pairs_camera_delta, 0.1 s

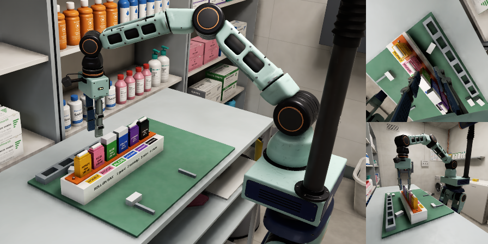R -287 17 1419, -6 90 44, -61 -38 70, 41. Base. Camera 847, 6 -90 -44

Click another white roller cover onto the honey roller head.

position x=-20 y=+16 z=+5 rotation rx=-0.6 ry=+8.1 rz=+4.0
